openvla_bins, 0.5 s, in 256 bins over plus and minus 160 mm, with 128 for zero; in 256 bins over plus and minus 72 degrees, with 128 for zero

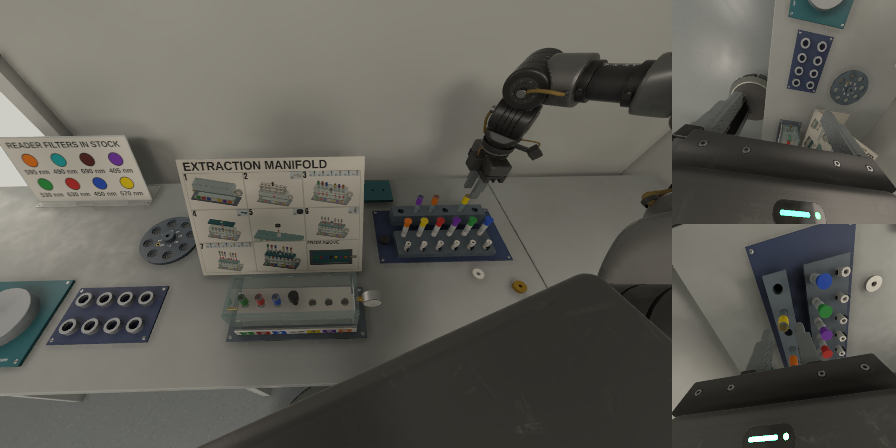R 368 -94 698, 0 62 79, 3 79 -62, 30. L -525 59 266, 1 62 79, 3 -79 62, 110. Base. Head -21 52. Camera 626, 0 -62 -79

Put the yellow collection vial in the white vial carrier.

128 135 138 128 128 128 71 128 128 128 128 128 128 255 128 128 128 128 128
